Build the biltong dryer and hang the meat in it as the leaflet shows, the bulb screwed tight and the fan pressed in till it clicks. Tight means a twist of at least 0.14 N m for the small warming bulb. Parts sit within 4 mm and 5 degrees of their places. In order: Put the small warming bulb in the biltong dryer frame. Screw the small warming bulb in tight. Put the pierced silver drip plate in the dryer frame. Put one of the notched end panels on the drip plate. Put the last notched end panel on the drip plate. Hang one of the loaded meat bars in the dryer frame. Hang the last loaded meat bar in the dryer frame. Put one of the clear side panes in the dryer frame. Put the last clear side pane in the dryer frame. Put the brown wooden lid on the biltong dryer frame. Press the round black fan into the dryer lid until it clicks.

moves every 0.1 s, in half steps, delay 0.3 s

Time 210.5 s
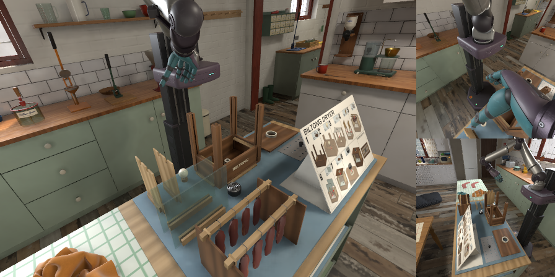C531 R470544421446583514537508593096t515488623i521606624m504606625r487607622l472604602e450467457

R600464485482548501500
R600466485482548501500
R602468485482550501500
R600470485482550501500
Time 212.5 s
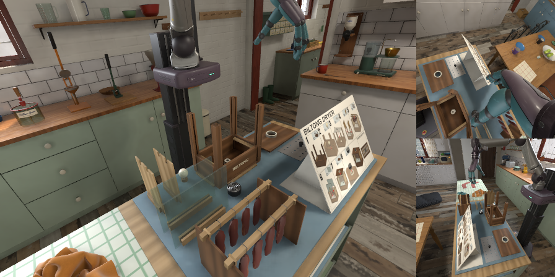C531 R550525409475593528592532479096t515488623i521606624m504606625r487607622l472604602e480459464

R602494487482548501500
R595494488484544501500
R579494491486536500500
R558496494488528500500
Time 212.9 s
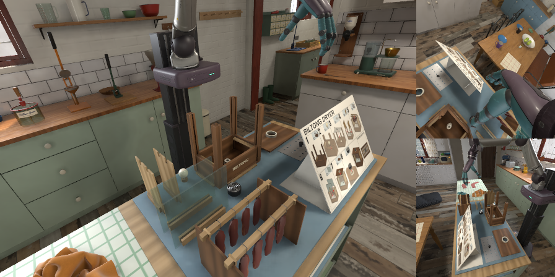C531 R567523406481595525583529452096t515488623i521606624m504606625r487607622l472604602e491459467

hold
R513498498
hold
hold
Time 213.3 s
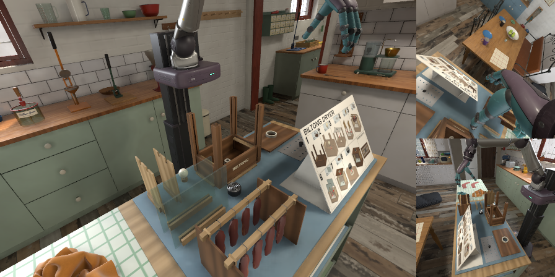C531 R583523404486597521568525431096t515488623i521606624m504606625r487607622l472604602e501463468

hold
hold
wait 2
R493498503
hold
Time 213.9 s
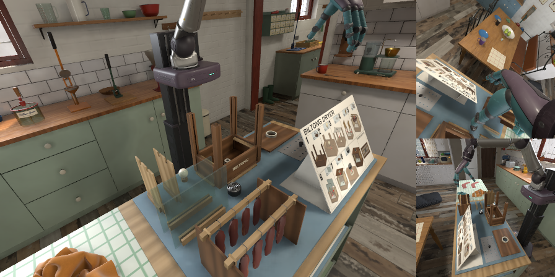C531 R585523403487597519565523428096t515488623i521606624m504606625r487607622l472604602e503463469

hold
hold
R496498501
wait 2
Rm500499500
Ri498500500m500488501r500494501l500499500
Ri496500500m500457488r500467498l502482507
Ri495500500m501442464r502438474l505451500
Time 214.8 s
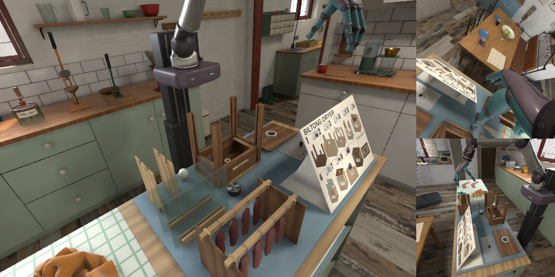C531 R584522404487597519565523428096t515488623i521606624m504606625r487607622l472604602e503463469

Rm502455454r502444453l507437475
Ri498500500m502479465r503468451l505455452
Rr502493471l503483461
Rm501498493r500499491l500500480
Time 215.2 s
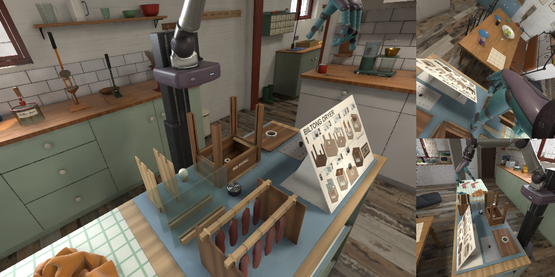C531 R584522404487597519565523428082t515488623i517606624m504564613r486571618l474584609e503463469

Rm500500495r500500498l501500497
R489502502t500510501i500490501r500500496l501500496
R473508501t500512501i500489501
R447518503t500514501i500487501e459478505
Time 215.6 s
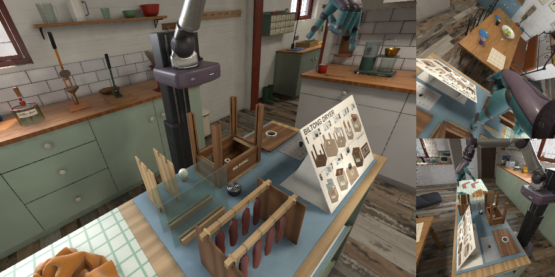C531 R584522404487597519565523428071t515488623i516605624m506543577r490540570l478539563e503463469

R414530505t500505501i500495501
R387540509t500520500i500479500m500500498r500501498l500501498
R370548514t500506500i500495500m500499500r500501500l500501500
R363554519500496500500t501521499i501480499m500500498r500501498l500501499
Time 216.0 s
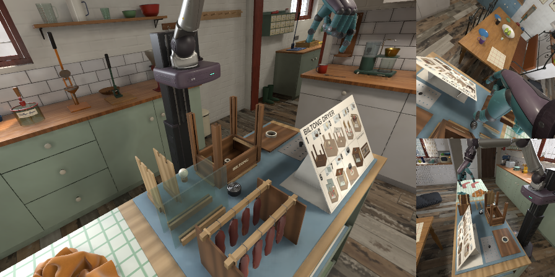C531 R580524404487597519565523428052t515501624i516593625m506544574r490540566l479539559e501461470

R362558521500486500500t500494499i500507499m500500501r500500501l500500501
R362560523500474500500i499508500
R362560521500464500500t499488500
R364562523500458502500
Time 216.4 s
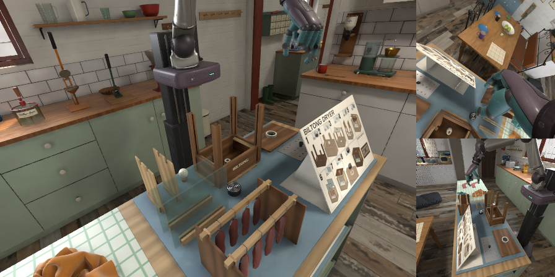C531 R563531405487597519565523428034t515513625i516581626m506543574r490541566l479540559e488454474

R364562523500456502500t500498500
R366566525500454502500
R366566523498454500500
R368570524498454500500
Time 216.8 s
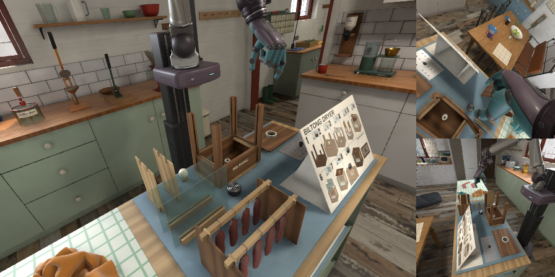C531 R539542408483597516578523442046t515505625i515588626m506544574r490540566l479539559e475450477

R370572522498454500500
R372576523500452502500
R373580521500452502500
R375584519500456502500
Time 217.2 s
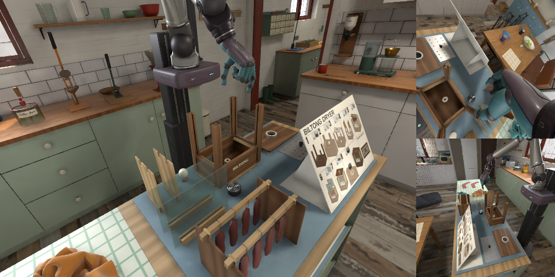C531 R519552412480597510590523462045t515506624i515588626m506544574r490540566l479539559e464450477

R377588517500466500500e418540472
R384592514500476500500e420544470
R388598511
R395606506
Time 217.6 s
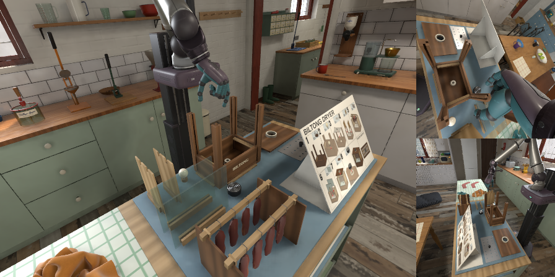C531 R499565414477597505596523486045t515506624i515588626m506544574r490540566l479539559e452453474

R402612503
R413620501
R423626497
R436634495
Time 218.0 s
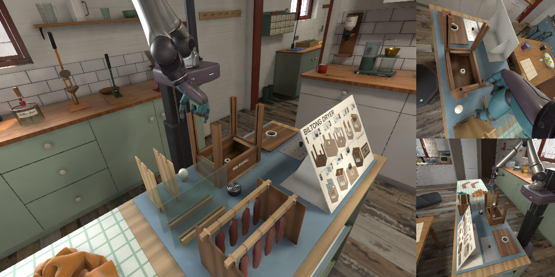C531 R481581415477597503597523493045t515506624i515588626m506544574r490540566l479539559e440461469

R450640493
R465642494
R476640496
R486626498
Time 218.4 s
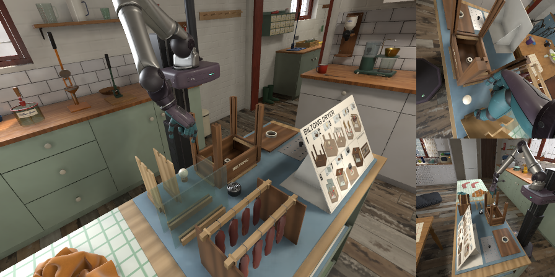C531 R470601414477597503597523493045t515506624i515588626m506544574r490540566l479539559e430473461

R494600501
R498568502
R499538504
R500516502
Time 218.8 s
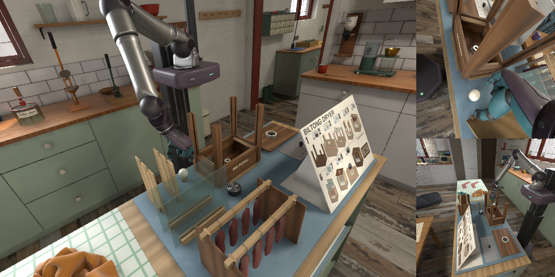C531 R465622413477597503597523493045t515506624i515588626m506544574r490540566l479539559e425490451

hold
hold
hold
hold
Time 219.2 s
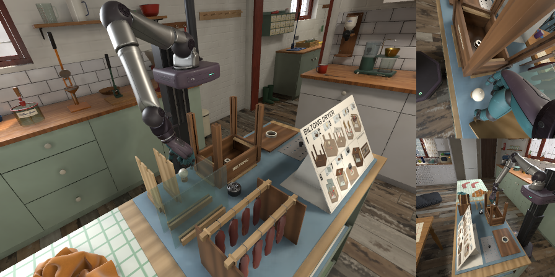C531 R465629413477597503597523493045t515506624i515588626m506544574r490540566l479539559e424497448

hold
R503498505
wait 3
R502498502
hold
hold
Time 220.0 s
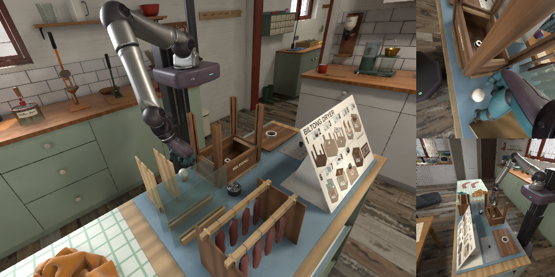C531 R466629413477597503597523493045t515506624i515588626m506544574r490540566l479539559e425497448

R502514502t500509500i500493500
R504530501t500512500i500491500
R504544501t500511500i500491500
R504546501t500510500i500490500
R504540501t500501500i500495500
R504532503t500510499i501488498m500500499r500500499l500500499
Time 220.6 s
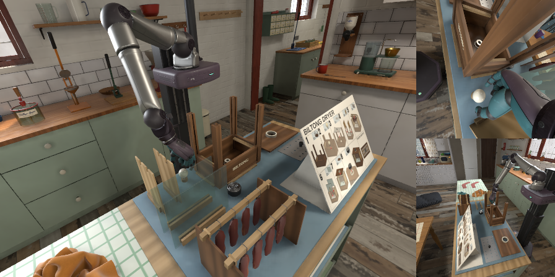C531 R466632413477597503597523493033t515514624i515581626m506544574r490540566l479539559e425498447

Rt500502500i500494500m500500501r499500500l500499500
Rt500503500i500496500m500500501r499500500
Rt501510498i501490498m500500499r500500499
Rt503527492i504475491m500500497r500500497l501501498
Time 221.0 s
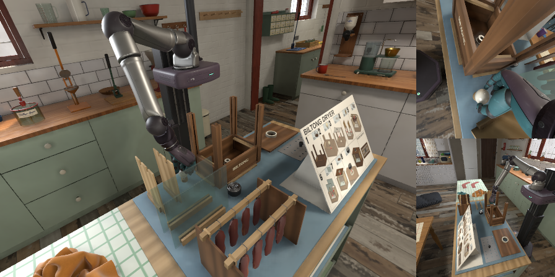C531 R467638413477597503597523493021t515521624i515571625m506544574r490540566l479539559e425504445

Rt503533489i505469488
Rt502528491i503475491m500500497r500500497l501501497
Rt503526492i500476492m500500497r500500497l501500498
Rt508525493m500500497l500500498
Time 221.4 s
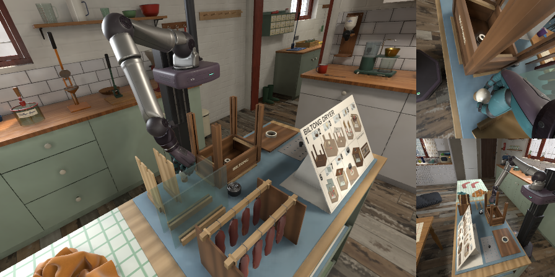C531 R466639413477597503597523493019t515522624i516569625m506544573r490540565l479539559e425505444

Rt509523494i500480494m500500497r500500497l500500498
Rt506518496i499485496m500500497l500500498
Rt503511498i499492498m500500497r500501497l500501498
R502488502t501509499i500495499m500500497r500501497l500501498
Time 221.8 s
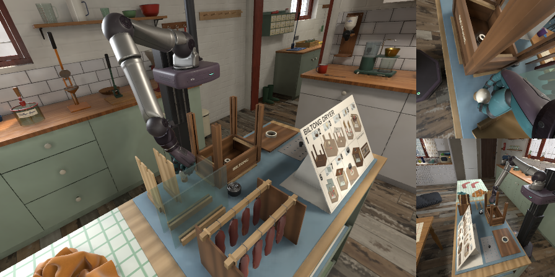C531 R466639413477597503597524493018t514522624i518568625m506544569r490540561l479540555e425505444

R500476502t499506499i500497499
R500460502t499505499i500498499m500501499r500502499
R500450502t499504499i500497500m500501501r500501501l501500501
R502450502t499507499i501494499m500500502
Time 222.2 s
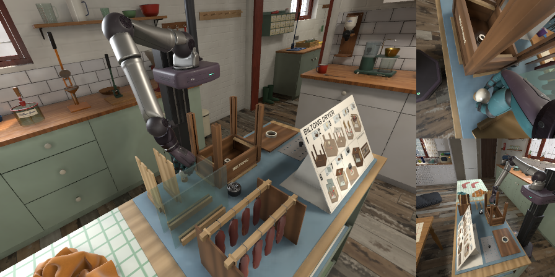C531 R467638413477597503597523493020t518521625i515569625m506544565r490541558l478541553e425505444

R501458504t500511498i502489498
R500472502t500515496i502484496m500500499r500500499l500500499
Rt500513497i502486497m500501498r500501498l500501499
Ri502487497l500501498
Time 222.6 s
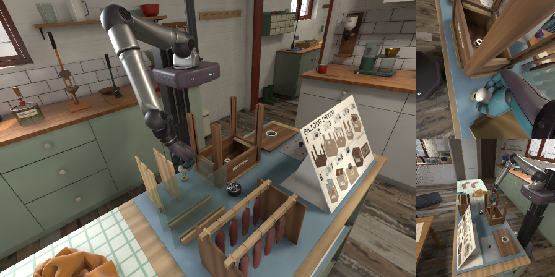C531 R467632413477597503597523493020t517522624i514571625m506544565r490542558l479541553e425500446

R499498504t500511498m500501498
Ri502488498
Rr499500499
R500496502t500510498i501490498
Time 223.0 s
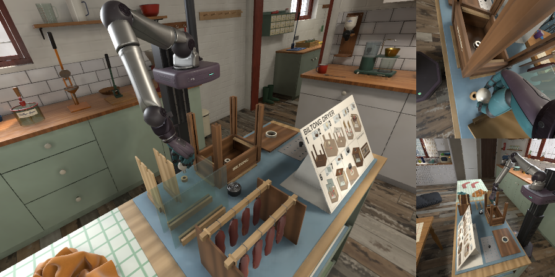C531 R467629413477597503597523493019t516523624i515570625m506545564r490543557l478542552e425497448

R502484502t500508499i501491498
R502466502t500506499i501493498
R504438503t500505499i501495499m500499502r500500501l500499501
R506412501500498500500t499504499i500497499m500499503r500499503l501499502
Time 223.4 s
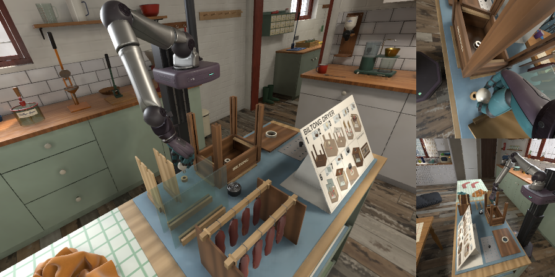C531 R466629413477597503597523493020t516523624i515570626m506545563r490543556l478542551e425497448

R513388498500490500500t499507499i500494499m500499504l501499503
R519370497500478500500t500511498i501490498m500500501r500500501l501500501
R529360497500466500500t501514497i502487497m500500499r500501499l500501499
R540358501500458500500m500501497r500501498
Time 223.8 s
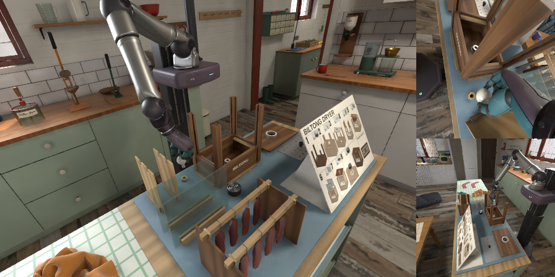C531 R467619413477597503597523494020t515522624i515570625m506544565r490542558l478541553e426491450

R556364508500454500500t501511498i502488498r500501498l500501498
R570374516500452500500t501510498i501489498
R590400532502450500500m500500499r500501499
R605432549502448500500t501508499i501491498
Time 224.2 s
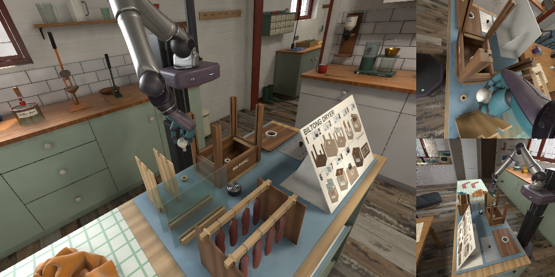C531 R471601412477597499597523508019t515523624i515570625m506544565r490542558l478541552e429477457

R615480565502448500500t500506499i501493498
R613520574502450500500t500504499i501495499m500500502r500499501l501499501
R605558575500450500500i500496499m500499503r500499502l501499502
R593582573500450500500t501507499i501494499m500499504r500499503
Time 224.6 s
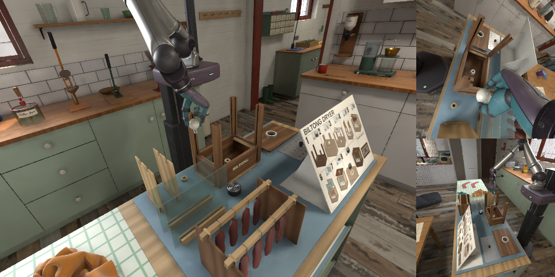C531 R485583416478597492590523536020t515522624i515570626m506545563r490543556l478542551e436468462

R582602565500450500500t501512498i501490498m500500501r500500501
R570614555500450500500t501516497i502486497m500501499r500500499l500500499
R557626544500452500500t501515497m500501497r500501498
R546630536500458498500t501513498r500501498l500501498
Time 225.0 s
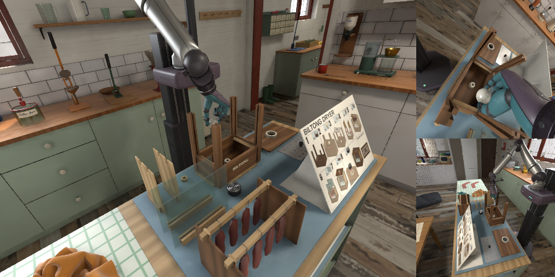C531 R502591427480597487577524560020t515522624i515570625m506544566r490542559l479541553e444470455

R532626526500468498500t500510498i501488497m500500498
R519612518t500508498i501491498r500500499
R508588510498490500500t500506499i501493499
R503564507t500505499i501495499m500500502r500499501l500499501
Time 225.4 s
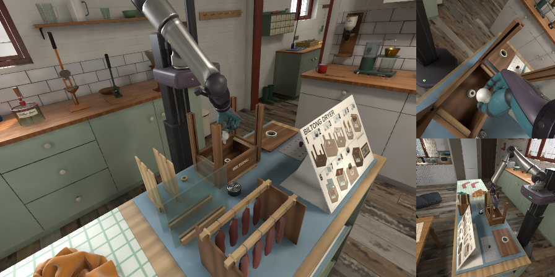C531 R511611434484597483559523577019t515523624i515570625m506545564r490543557l478541552e454484443

R499538504m500499503r500499502l501499502
hold
Rt501506499i501494499m500499502r500500502l501500502
Rt501509499i501492499
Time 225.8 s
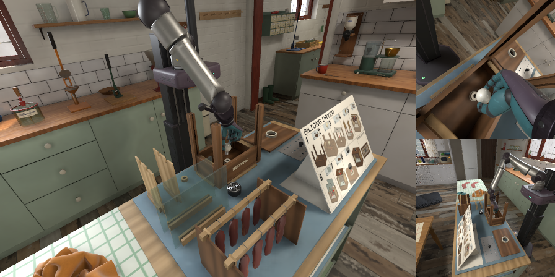C531 R513624435485597482555523580020t515522624i515570625m506545563r490543557l478542551e460496436

Rt501510498i501491498m500501499r500500499l500500499
Ri501490498m500501498r499501498
Rt500507498i501492498l500501498
Rt500506499i501493499r500500499
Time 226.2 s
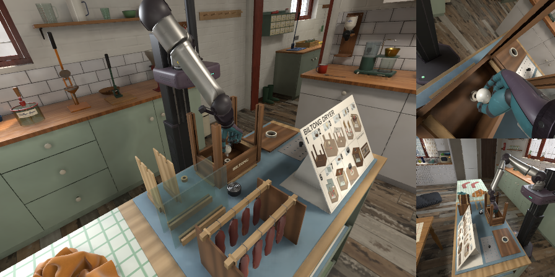C531 R513627435486597481555524580019t515523624i515570626m506544566r490542559l479541554e460497435

Rt500505499i501494499m500500501r500499501l500500501
Rt501509498i501491498
Rt501511498i501490498m500500499r500500499l501500500
Rr500501498l500500499
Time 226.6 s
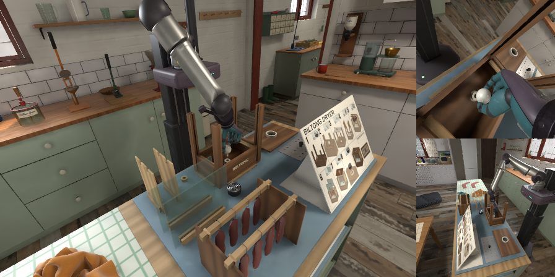C531 R513627435486597481555524580020t515522624i515570625m506545564r490543557l478542552e460497435

R500500502i501489498
R500504502m500500499l500500499
R500510500
R500514500t500508499i501492498
R500516500t500506499i501494498m500500501
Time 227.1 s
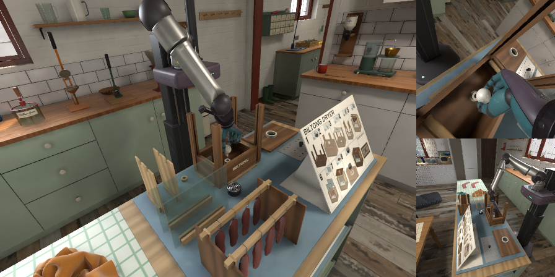C531 R513627435486597481555524580019t515523624i515570626m506545564r490543557l478541552e460497435

R500516500t500505500i501495499m500500502r500500502l501500501
R500518500t500505499i500496499m500499503r500499503l501499502
R500522500t501509499i501492499
R500522502t501511498i502490498m500500501r499500500l500500501
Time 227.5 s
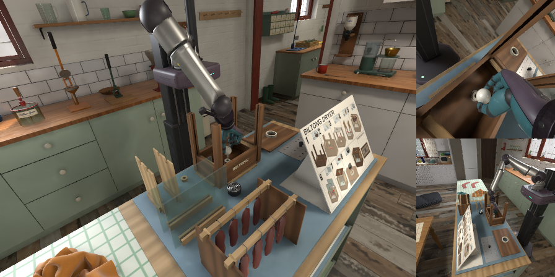C531 R513628435486597481555524580020t515522624i515569625m506545563r490543556l478541551e461499435

R500516502i502490498m500501498r500501498l500501499
Rt500508498i501491498
Rt500508499i500494499
hold
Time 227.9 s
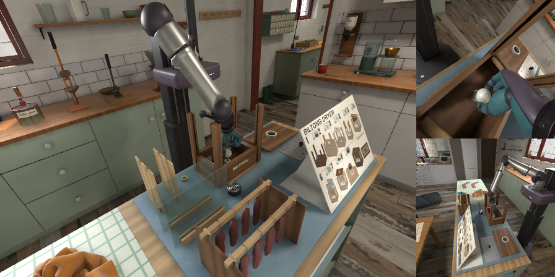C531 R513632435486597481555524580019t515522624i515570625m506544566r490542559l479540553e462502434

Rt502513498i501492499
Rt501511498i501492498m500500499r500500499l500500499
Rt501508499i501494499
Rt500506499i500496499m500500501r500500501l500500501
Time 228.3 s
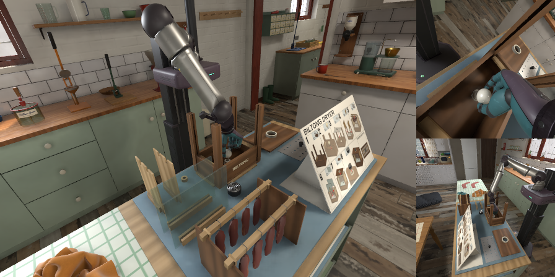C531 R513633434486597481555524580020t514521625i515568625m506545564r490543557l478541552e462503433

Rt500504499i500497499m500499503r500499502l501499502
Ri500498499m500499504r500499503l501499503
Rt501503500i501498500m500499504r500499503l501499503
Rt501505499i501497500m500500503r500499503
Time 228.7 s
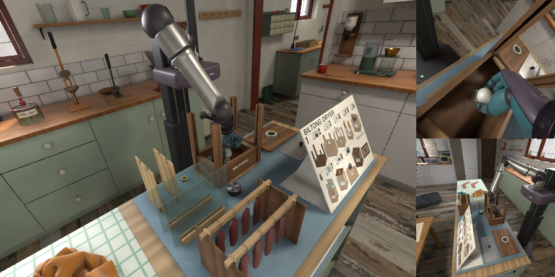C531 R513633435486597481555524580019t515522625i515568625m506545563r490543557l478541551e462503433

Rt501509499i501492499m500500501r500500501
Rt501510498i501491498m500501498r500501498l500501498
R498500502t500507499i500493499m500500497r500500497
Rt500505499i501495499r500500498
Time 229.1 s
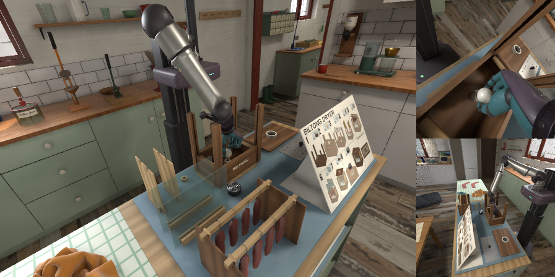C531 R513633435486597481555524580019t515523624i515569625m506543568r490541561l479540555e462503433

Rt500503499i501496499m500500501
Ri500497499r500500501l500499501
Rt500502500i500498500m500500503r500500502l500499502
Rr500499503l500499503
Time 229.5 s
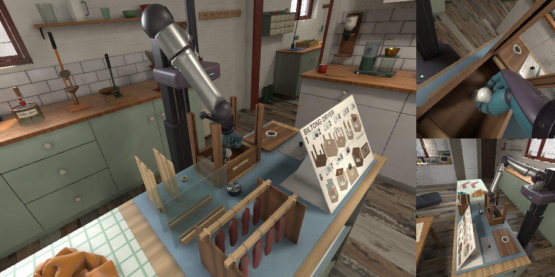C531 R513633435486597481555524580017t515524624i515569625m506544566r490541559l479541553e462503433

Rt501506499i501494499r500500502l501500502
Rt500505499i500495499r499500500l501500500
Rt500503499i500497499
Rm500500501r499500500l500500501
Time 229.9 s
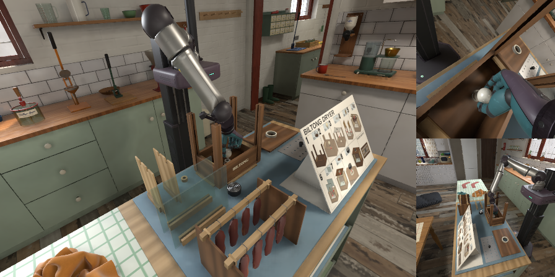C531 R513633435486597481555524580018t515523624i515569626m507544568r490541561l478540555e462503433

Rt500502500i500498500r500500501
Rt500504500i500497500m500500502r500500502
Rt501507499i501493499m499500500r501500500l501500500
Rt501506499i501494499m500500498r500500498l500500498
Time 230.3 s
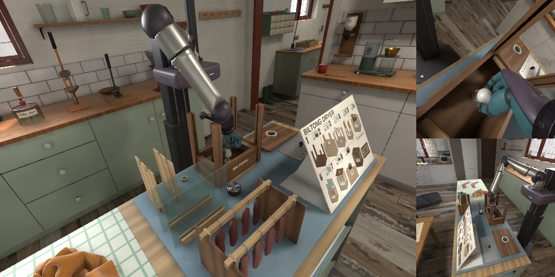C531 R513633435486597481555524580018t515523624i515569625m507544569r490541561l479540555e462503433

Rt501505499
R500498502497500504500t500503499i500496499m500500499r500500499l500500499
R500498502495500507500m500500501r500500501l501500501
R502496502494500511500t500502500i500497500m500500502r500500502
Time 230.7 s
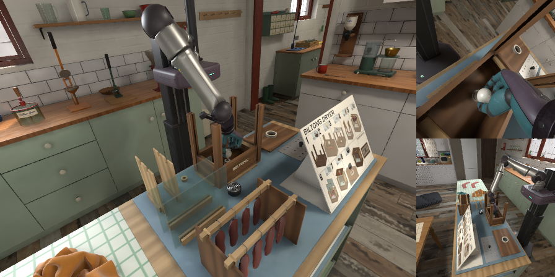C531 R513633435486597481555524580017t515524624i515569626m506544569r490541562l479540556e462503433

R502496502494500511500i500498500m500500502l501500502
R502496502494500511500t500502500m500500502r500500502
R502496502495500507500m500500502
Rm500500502l500500501
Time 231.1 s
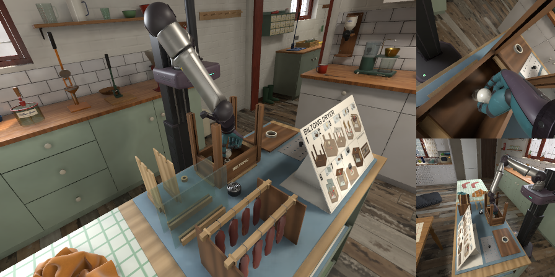C531 R513633435483596480554527580017t515523624i515569626m506543569r490541561l479540556e465501434

R500500502498500502500t500502500r500499501
R500502502
R500506502m500500501
R500510502l500499501
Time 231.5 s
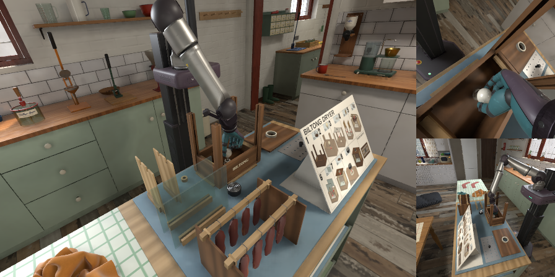C531 R513632435478595477553531579018t515523624i515569626m507543571r490541563l479540557e470499434

R498510502
R498510502r500500501
R498508502
hold
